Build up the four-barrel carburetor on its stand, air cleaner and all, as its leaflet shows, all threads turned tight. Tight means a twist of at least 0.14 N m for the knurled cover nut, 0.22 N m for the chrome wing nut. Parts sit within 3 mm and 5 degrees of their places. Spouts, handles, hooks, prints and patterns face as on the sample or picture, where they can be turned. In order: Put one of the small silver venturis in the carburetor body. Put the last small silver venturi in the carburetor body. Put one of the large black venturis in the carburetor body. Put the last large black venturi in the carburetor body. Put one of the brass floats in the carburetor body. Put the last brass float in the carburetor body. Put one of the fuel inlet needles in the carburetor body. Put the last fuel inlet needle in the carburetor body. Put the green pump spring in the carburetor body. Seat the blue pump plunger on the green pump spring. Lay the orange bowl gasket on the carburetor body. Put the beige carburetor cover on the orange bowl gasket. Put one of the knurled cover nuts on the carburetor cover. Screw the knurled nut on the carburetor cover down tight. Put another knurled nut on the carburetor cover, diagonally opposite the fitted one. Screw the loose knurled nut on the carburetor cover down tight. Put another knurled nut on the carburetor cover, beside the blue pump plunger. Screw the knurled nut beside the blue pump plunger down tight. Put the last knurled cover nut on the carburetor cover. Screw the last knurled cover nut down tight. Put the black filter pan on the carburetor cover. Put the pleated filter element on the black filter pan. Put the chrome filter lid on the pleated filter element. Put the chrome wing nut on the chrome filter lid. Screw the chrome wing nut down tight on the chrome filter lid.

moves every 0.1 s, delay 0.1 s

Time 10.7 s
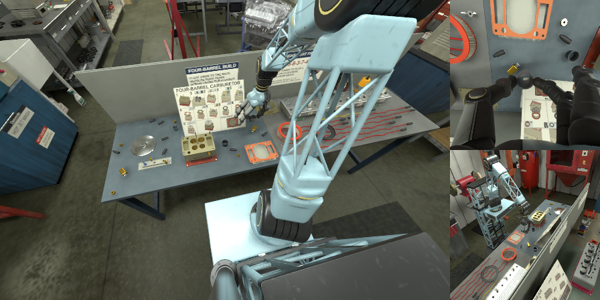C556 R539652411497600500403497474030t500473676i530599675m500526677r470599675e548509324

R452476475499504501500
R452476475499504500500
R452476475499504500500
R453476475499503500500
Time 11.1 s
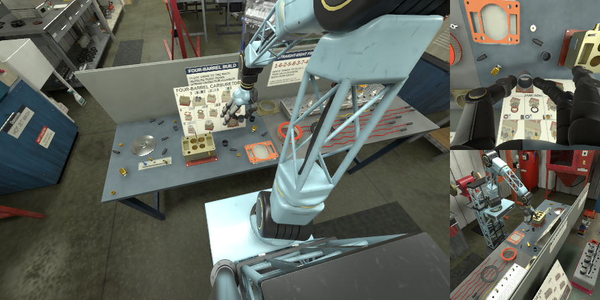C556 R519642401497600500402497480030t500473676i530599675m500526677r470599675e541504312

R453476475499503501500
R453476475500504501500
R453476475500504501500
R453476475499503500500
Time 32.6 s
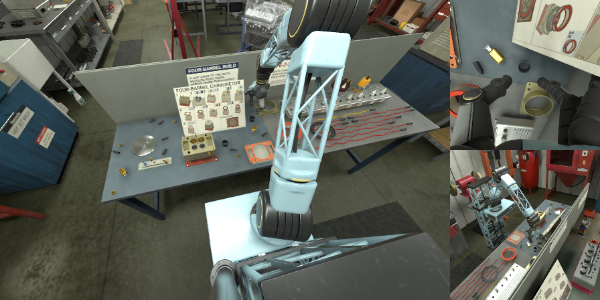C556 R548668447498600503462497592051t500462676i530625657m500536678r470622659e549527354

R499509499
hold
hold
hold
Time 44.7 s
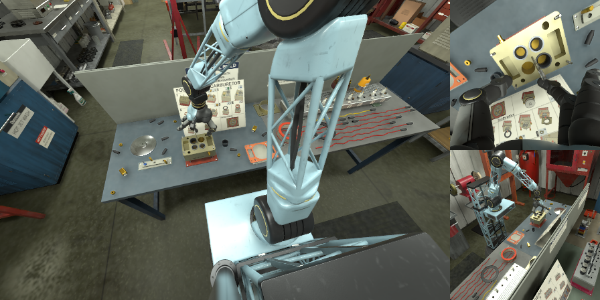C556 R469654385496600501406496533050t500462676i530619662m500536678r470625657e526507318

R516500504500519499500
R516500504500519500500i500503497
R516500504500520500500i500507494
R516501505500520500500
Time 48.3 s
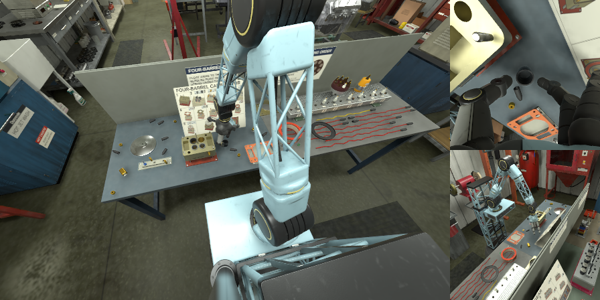C556 R499684393501600503546497589050t500462676i530625657m500536678r470625657e517516333

R501510500
R500504500
hold
hold
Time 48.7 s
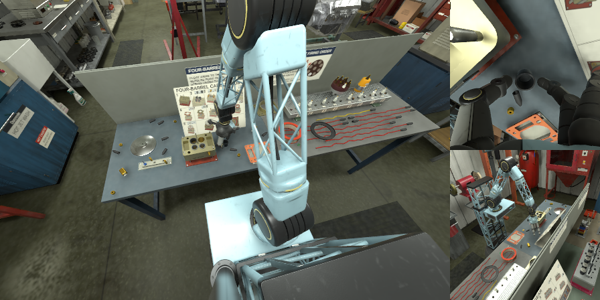C556 R499688394501600503546497589050t500462676i530625657m500536678r470625657e515518337

Rt500502500m500498500
Rt500505500m500495500
hold
Rt500505500m500495500
Rt500505500m500495500
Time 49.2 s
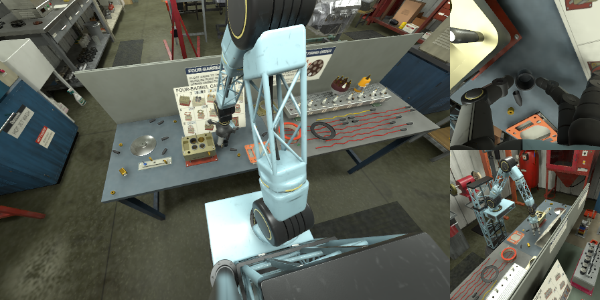C556 R499688394501600503546497589041t500467676i530625657m500531678r470625657e515518337

Rt500505500m500495500
Rt500501500m500499500
Rt500504499i500499501m500494498r500498502
Rt500507497i500495504m500488496r500494505
Rt500510497i500491508m500484495r500493506
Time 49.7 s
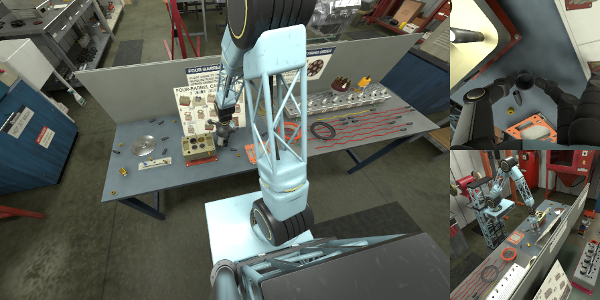C556 R499688394501600503546497589038t500468676i530624657m500530678r470624658e515518337

Rr500492506
Ri500492506r500492506
Ri500492506r500492506
Rt500510497i500492506r500492505
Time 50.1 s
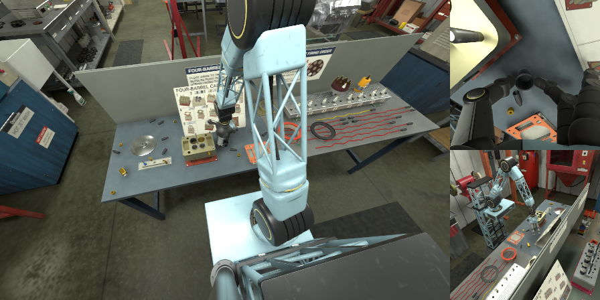C556 R499688394501600503546497589036t500469676i530614666m500529678r470615665e515518337

Ri500492505r500492505
R501499500i500495503r500492505
R501495500i500498501r500492505
R500489500500501500500i500496502r500492505
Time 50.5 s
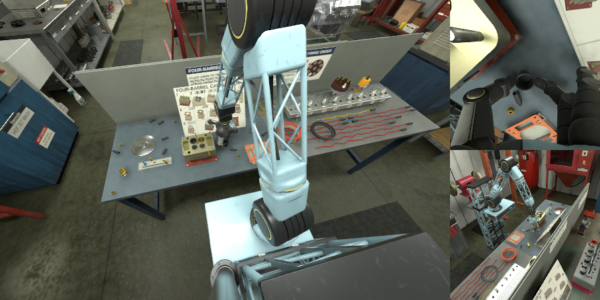C556 R499687393501600503546497589036t500469675i530606671m500529678r470604672e516518336

R499479500500505500500
R498471502500509500500
R496464504500514500500i500496502r500499500
R493460508500518499500
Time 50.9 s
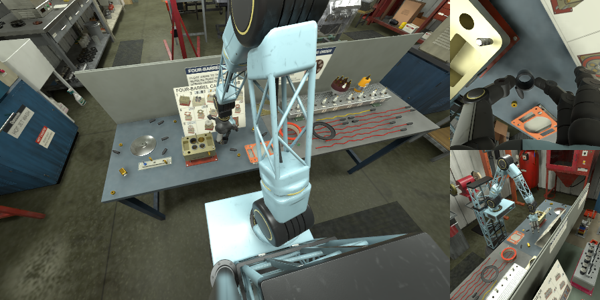C556 R499678394501600503554497584036t500469675i530603673m500529678r470599675e517515331

R487460512500520499500i500496502
R484462515500520500500i500496502r500498501
R481465518500519500500
R480466520499519500500
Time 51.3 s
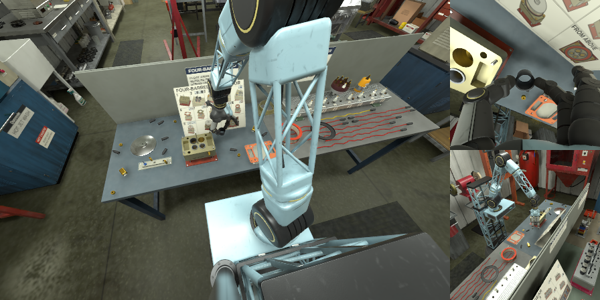C556 R494662399502600503575496566036t500469675i530598675m500529678r470598675e516510321

R477469522499519500500
R477471523500520500500
R477473523500519500500
R478476522500518500500
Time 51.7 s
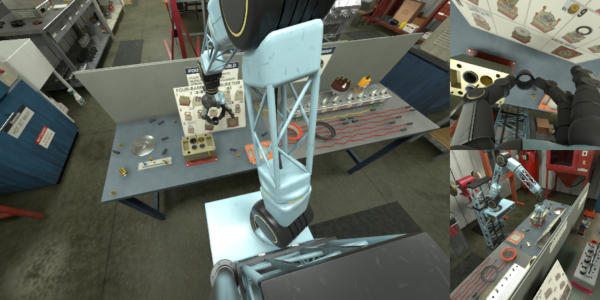C556 R484650408503600501590497543036t500469675i530597676m500529678r470596676e513510319

R481481519500514500500
R485485514500509500500
R490489509
R494494506
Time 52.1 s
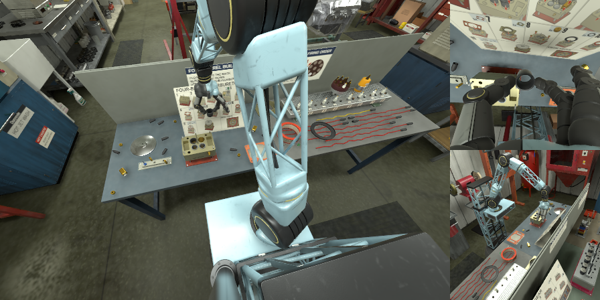C556 R477642415504600501596496526036t500469675i530597676m500529678r470596676e509512321

R498498503500500500500
hold
hold
B497500500
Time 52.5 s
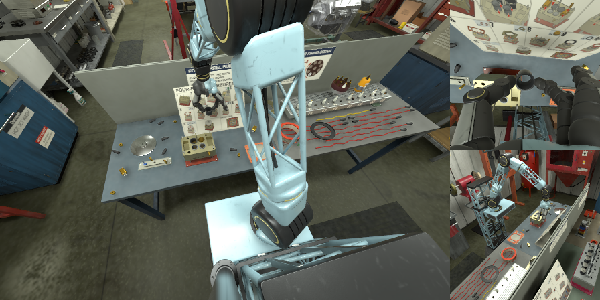C556 R476641416504600501597496526036t500469675i530597676m500529678r470596676e508513322

B487500500
R500499499 B473500500
B459500500
B448500499
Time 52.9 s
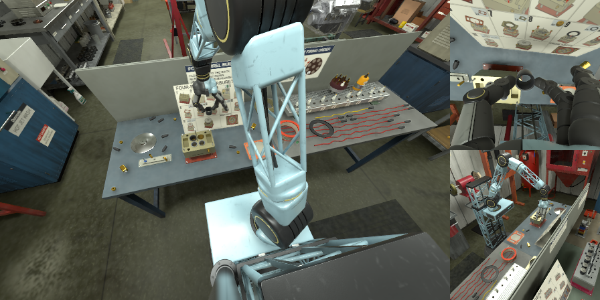C556 R476641416504600500596496526036t500469675i530597676m500529678r470596676e507513324

B440500499
B436500499
B435500500
B438500499
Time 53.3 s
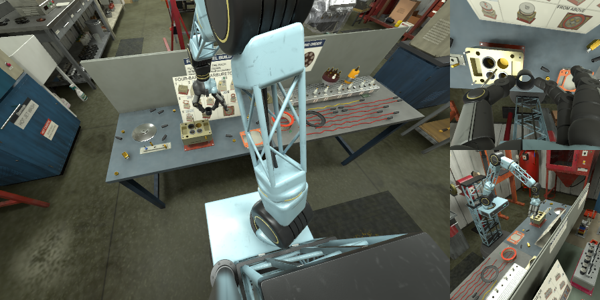C556 R476641416504600501596496526036t500469675i530597676m500529678r470596676e507513325

B445500499
B456500500
B468500500
B483500500
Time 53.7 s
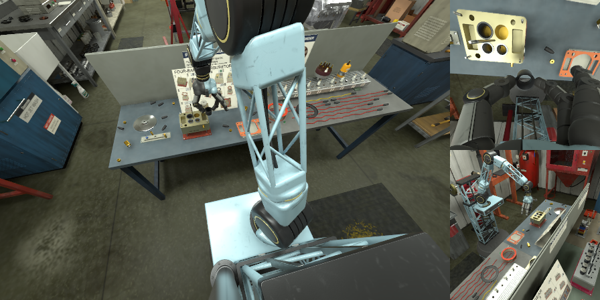C556 R476641416503600501596496526036t500469675i530597676m500529678r470596676e507513324

hold
hold
hold
hold
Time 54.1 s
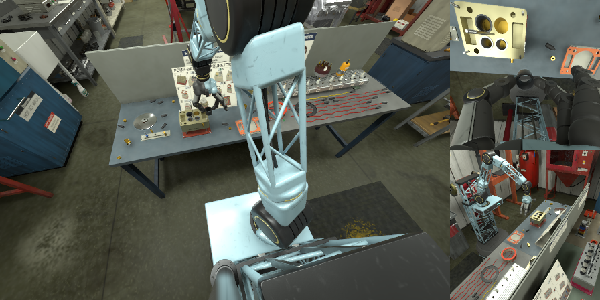C556 R476641416504600501596496526036t500469675i530597676m500529678r470596676e508513322

R497497503
R493495507500501500500
R487489512500504500500
R483485516500509500500
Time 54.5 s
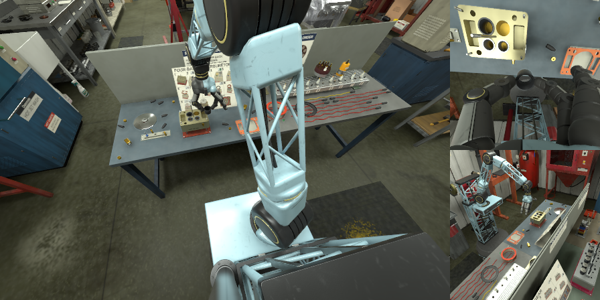C556 R474640418504600501597496525036t500469675i530597676m500529678r470596676e507513322

R478482521500514500500
R474483524500518500500
R471486527500519500500
R471494527500520500500
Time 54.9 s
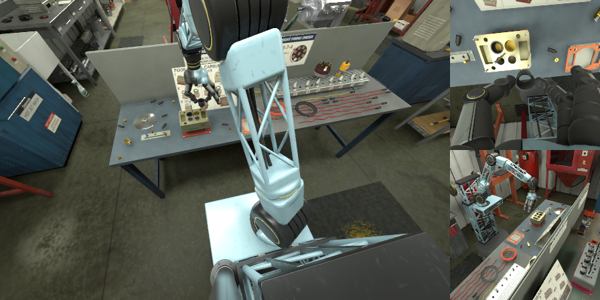C556 R465633426504600500600496504036t500469675i530597676m500529678r470596676e502517326

R473508525500520500500
R477521522500519500500
R485532516501519501500
R492538509501519501500
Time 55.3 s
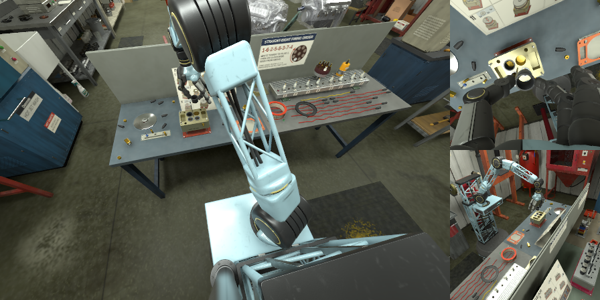C556 R454639437504600498596496473036t500469675i530597676m500529678r470596676e490528337

R497539503501520500500
R499537501501519500500
R499532500500514500500
R501525500500509500500
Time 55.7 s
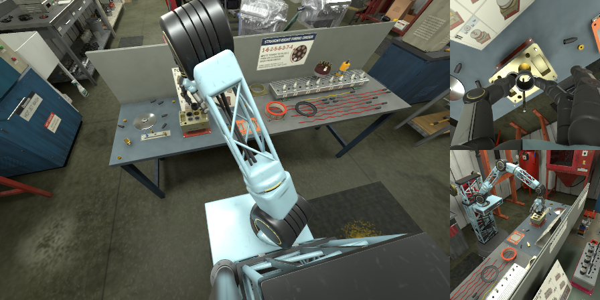C556 R453654438503600498586496450036t500469675i530597676m500529678r470596676e484534341

R501516500
R501509500
R501503499
hold
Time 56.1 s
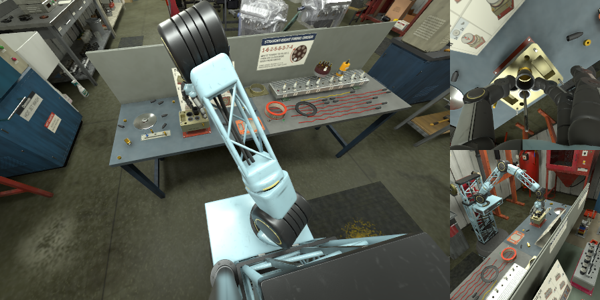C556 R453659438503600498585496447036t500469675i530597676m500529678r470596676e483536342

R500500500
hold
hold
R500502500500500501500
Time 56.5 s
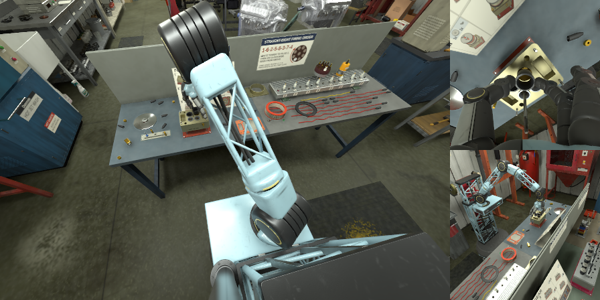C556 R453659438503600498585496447036t500469675i530597676m500529678r470596676e483536342

R500504500499500502500
R501506501
R501506501
R500505500
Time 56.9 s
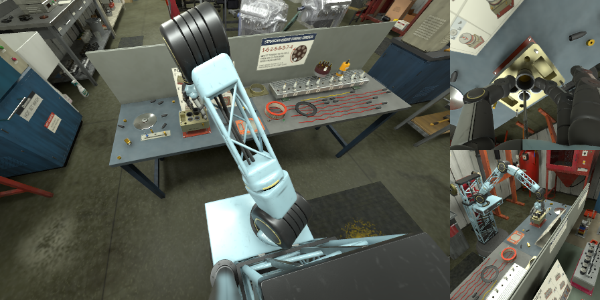C556 R453662438502600497585497447036t500469675i530597676m500529678r470596676e483537343

R500505499
R500505500
R500504500
hold
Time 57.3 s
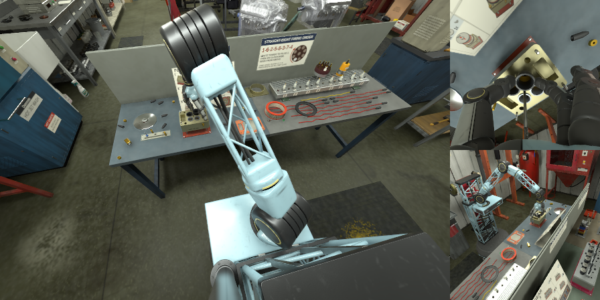C556 R453664438502600497585497447036t500470675i530597676m500529678r470596676e483538344

hold
Rt500508498i500499500m500486496r500499500
Rt500504499m500494498
Rt500499500i500501500m500500501r500501500
Ri500501500m500501500r500501500
Rt500499500
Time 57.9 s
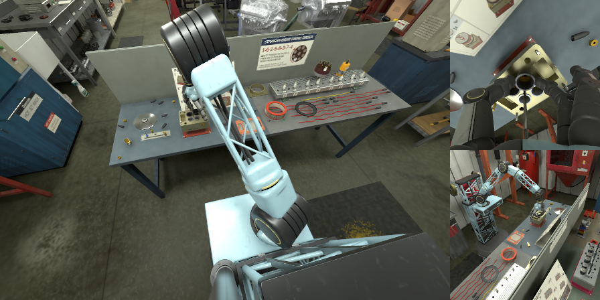C556 R453664438502600497585497447037t500469676i530596676m500530678r470596676e483538344

Rt500499500m500500499
Rt500498500m500501500
Rt500497500i500501499m500502500r500501499
Ri500514492r500514492
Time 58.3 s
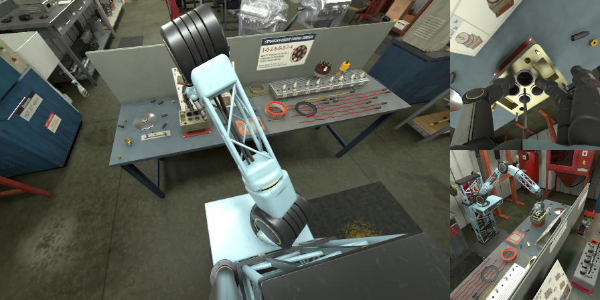C556 R453664438502600497585497447040t500467676i530597676m500531678r470597676e483538344

Ri500517490m500502500r500521487
Ri500516490r500520487
Rt500499500i500513491r500514490
Ri500511491r500510492
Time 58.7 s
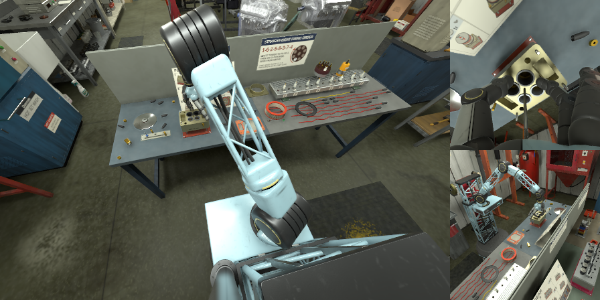C556 R453664438502600497585497447044t500465676i530612667m500533678r470614666e483538344

Ri500509492
Rr500504497
Ri500503497
R500496500r500501499
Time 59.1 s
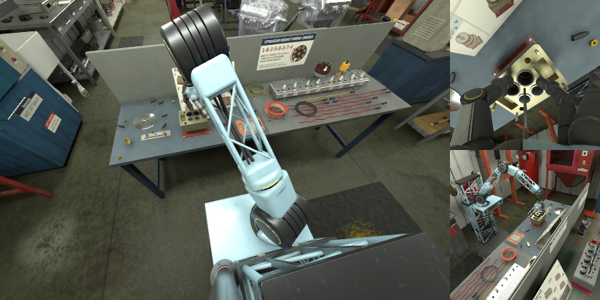C556 R453664438502600497585497447045t500465676i530623658m500533678r470624658e483538344

R500489500r500501499
R504478502499500501500
R510470505498500501500
R524472512497500502500t500504500m500496500
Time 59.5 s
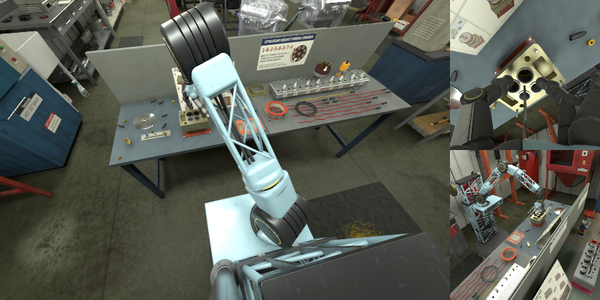C556 R453659438501600496585497447045t500465676i530624657m500533678r470623659e484536343

R537481519496500503500m500495500
R547493524495500503500t500505500
R550502525495499503500t500502500i500500501m500497500r500501499
R549510524495499503500t500500501i500501500m500500501r500502498
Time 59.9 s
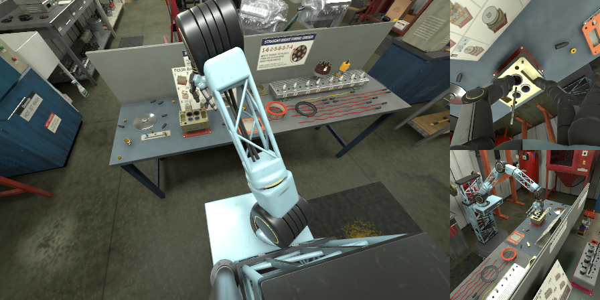C556 R466651445498600492585497447038t500468676i530624657m500529678r470623659e492535348

R549512525495500504500t500501500m500499500
R549514525495500504500m500501500r500503497
R549513524495500503500m500499500
R548513524495500503500
